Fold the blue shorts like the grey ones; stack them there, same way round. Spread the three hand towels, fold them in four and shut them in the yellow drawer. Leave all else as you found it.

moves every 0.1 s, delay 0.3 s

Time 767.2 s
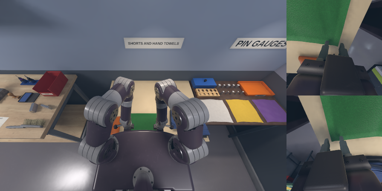C556 R535711304500600494500506600035e530586321 L472711305500600493500493400036e478587326 E500556

R522469519503500499500 L489474518502500500500
R523473521502502499500 L489477520502498500500
R523476522502504499500 L490480522502496501500
R524479523501505500500 L491483524501494501500
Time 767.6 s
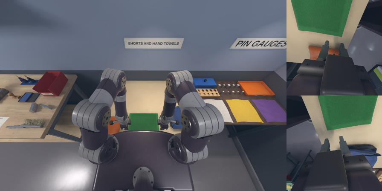C556 R542696310499600497500503600035e541569318 L468697310500600497500497400036e470571323 E500556

R526481525500507500500 L492485526501493500500
R528483527500508500500 L492487530500493500500
R527485527500508500500 L493490531500493500500
R524489524500506499500 L494493527500494500500
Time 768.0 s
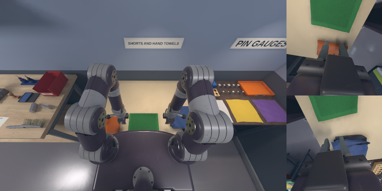C556 R552686319500600500505500600035e551559313 L464689320500600499505499400036e463561320 E500556

R519493519500505499500 L496495521500495500500
R511496510 L497497511
hold
hold
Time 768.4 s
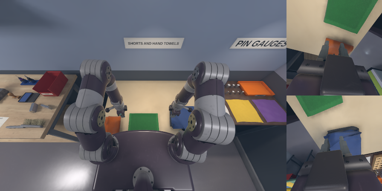C556 R562680330500600500515500599035e559555312 L461685332500600499515499401036e459558320 E500556

R500499499
B499500500
B491501500
B477501500
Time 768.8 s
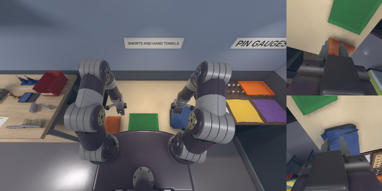C556 R565679332500600500518500598035e560555312 L460684335500600499517499401036e459558320 E500556

B461502501
B449503501
B444504501
B444504501
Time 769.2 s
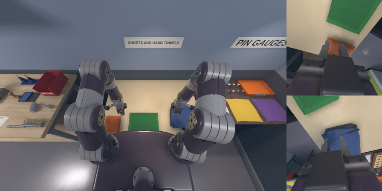C556 R565680331500600499518501598035e560555309 L460685333500600499517499401036e459558317 E500556

B452503501
B464502501
B481501500
hold
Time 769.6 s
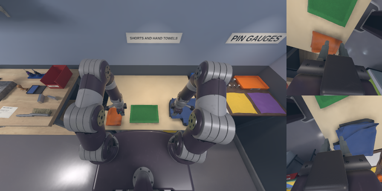C556 R565679333500600500518500598035e560555313 L460683335500600500517500401036e459558322 E500556

hold
L500501503
hold
hold
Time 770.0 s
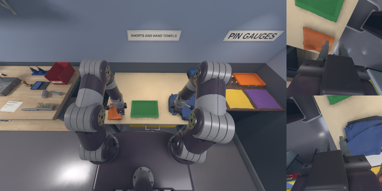C556 R565679334500600500518500598035e560555314 L460684336500600500517500401036e459558323 E500556

hold
hold
hold
hold
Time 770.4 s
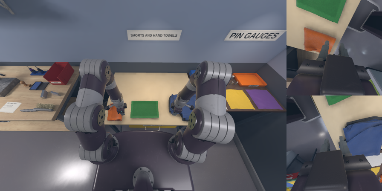C556 R565679332500600500518500598035e560555312 L460684335500600499517499401036e459558320 E500556

hold
R507497500500501500500 L508499502501496500500
R515496502500502500500 L518500506501492500500
R523495505500503500500 L529501511501488500500
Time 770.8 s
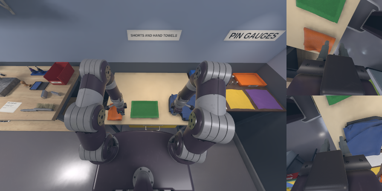C556 R565679332500600500518500598035e560555312 L460684335500600499517499401036e459558320 E500556

R527495506500504500500 L535503514501485501500
R529494507500504500500 L538503516502484501500
R528494506500504500500 L537504515502484500500
R527494505500504499500 L536505513502484500500
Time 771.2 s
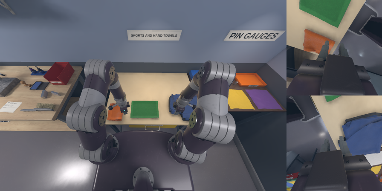C556 R571678334500600499520501598035e564555312 L467684338499600500527500404036e464559321 E500556

R525494505501504499500 L535505513501483500500
R523495505501504499500 L535506513501483500500
R522495504500504500500 L534506512502484499500
R522496504500504500500 L533507512502484500500
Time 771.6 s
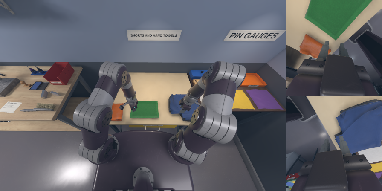C556 R582676337500600499526501597035e570555310 L482686345497600502548504413036e475563321 E500556

R520497504500504499500 L533507511502483500500
R519498503500504499500 L533507510502483500500
R517498503500504500500 L532507509502484500500
R516499502500504500500 L532508510501484501500
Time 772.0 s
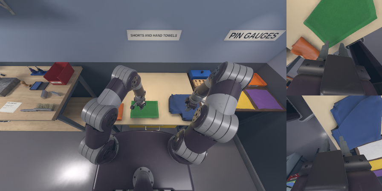C556 R592674339499600500531500595035e575556310 L496689350495600503568506427036e485569322 E500556

R515499502500504499500 L533509510501484501500
R515499503500504499500 L534509509501484501500
R515498503500504500500 L534510509501484501500
R513498502500504500500 L531512508501484501500
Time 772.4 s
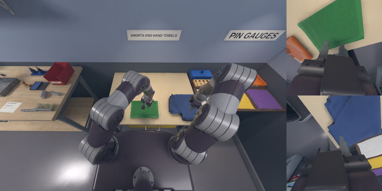C556 R600674340499600500537500593035e579557310 L510693355492600504583509446036e494577322 E500556

R512499501500504500500 L529514507501483501500
R511499500500504499500 L526516505501483501500
R509499500501504499500 L521518504501484501500
R507498500501504500500 L516522502501486501500
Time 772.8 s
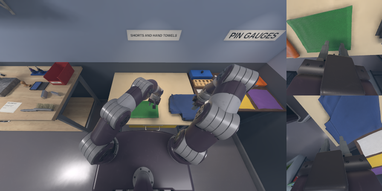C556 R606674342500600500542501591035e583559310 L524698359488599503594512467036e502588322 E500556

R505498499500503500500 L511525500501488501500
R503499499500503500500 L506526499501491500500
R502499499 L503523499501494500500
R500499499500501500500 L500513499
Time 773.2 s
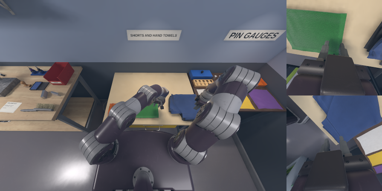C556 R611674342500600500548500588035e585560310 L534706361485599501598515490036e507602322 E500556

L499504499
hold
hold
hold
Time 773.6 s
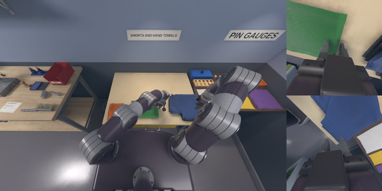C556 R612674342500600500550500587035e585560310 L536715360484599500599516499036e508614322 E500556

hold
R498499499
L498499500
hold
R499498499
hold
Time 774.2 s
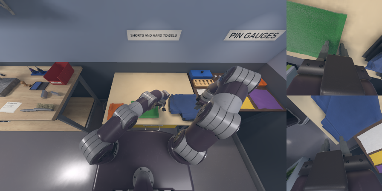C556 R612674342500600500550500586035e585560310 L536715361484599500599516499036e508614322 E500556

L499500498
L500505498
L500509498500499500500
L499507498
hold
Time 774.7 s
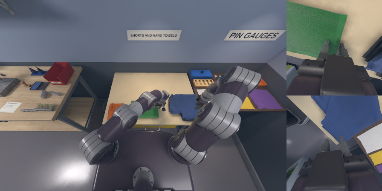C556 R612674342500600500550500586035e585560310 L536715361484599500599516499036e508614322 E500556

hold
hold
L499500499
L499503499
L499505499
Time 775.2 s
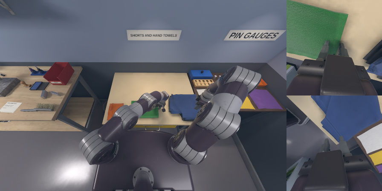C556 R612674342500600500550500586035e585560310 L536718361484599500599516500036e508617322 E500556

L499505499
L499505499
L499505499
L499505499
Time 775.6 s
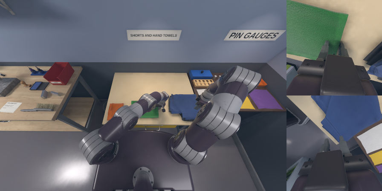C556 R612674342500600500550500586035e585560310 L536720361484599500599516500036e508619321 E500556

L499499499
hold
hold
hold
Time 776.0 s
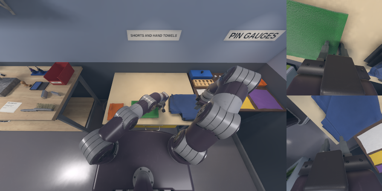C556 R612674343500600500550500586035e586560310 L536721361484599500599516500035e508621322 E500556

hold
hold
hold
hold
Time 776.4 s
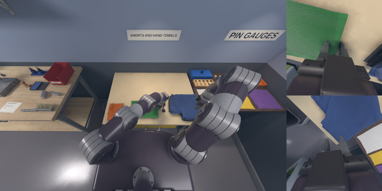C556 R612674342500600500550500586035e585560310 L536721361484599500599516500036e508621321 E500556

L499500499
hold
L499500499500500500492
hold
L499500499500500499490
L499500498500500499490
L499501498500500500491
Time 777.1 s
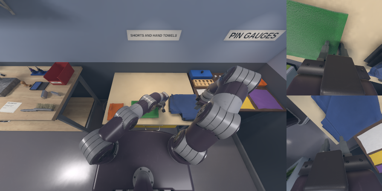C556 R612674342500600500550500586035e585560310 L536721361484599500599516500028e508621321 E500556

L499501498500500500491
L499500498
hold
L499500499500500500495
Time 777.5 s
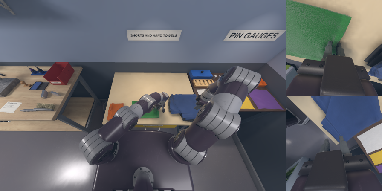C556 R612674342500600500550500586035e585560310 L536721361484599500599516500012e508621321 E500556

L499500498500500500495
L499501498
hold
L499500499
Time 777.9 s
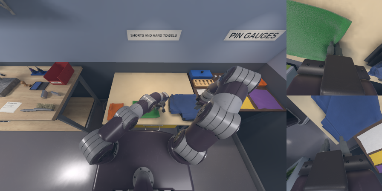C556 R612674342500600500550500586035e585560310 L536720361484599500599516500007e508620321 E500556

hold
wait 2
L498496499500500499500
L496491499
L494486499500501498500
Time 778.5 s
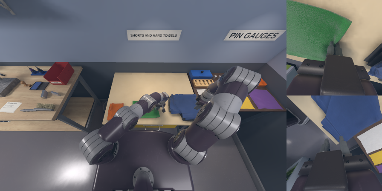C556 R612674342500600500550500586035e585560310 L536720361484599500599516500007e508620321 E500556

L493483499500501498490
L491481499500500498500
L490482499500500498500
L489483500500500497500
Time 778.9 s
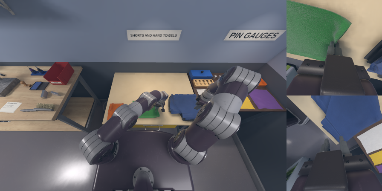C556 R612674342500600500550500586035e585560310 L535717360486599500599514499006e508615322 E500556

L488484500500500497500
L489487499500500497500
L491491499
L494495499
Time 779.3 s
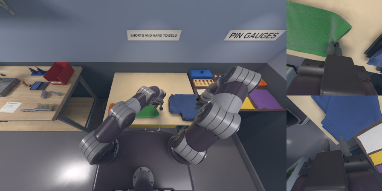C556 R612674342500600500550500586035e585560310 L531710361490599500599510499005e505604323 E500556

hold
hold
hold
L495494499500500498500
